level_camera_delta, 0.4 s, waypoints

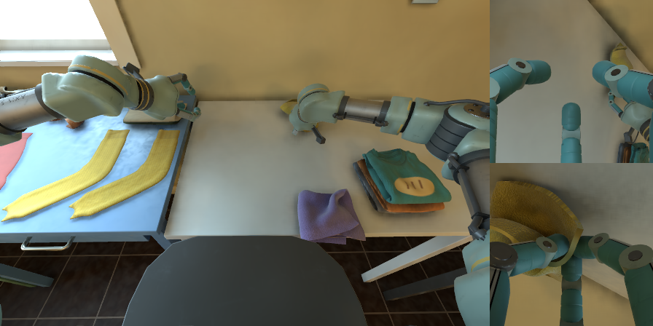R 201 453 587, 11 76 64, -99 10 4, 2, tips 0 -11 145, 7 5 144, -7 5 144. L -151 293 471, 35 57 74, 24 -82 52, 40, tips 0 28 146, 24 -14 146, -24 -14 147. Base. Head 0 49. Camera 1294, 0 75 66, 100 0 0

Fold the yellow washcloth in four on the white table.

R495447489501474479498t500510495i488492493m511493493 L500500500500500500501t500500500i500500500m500500500 B500500500 E500499
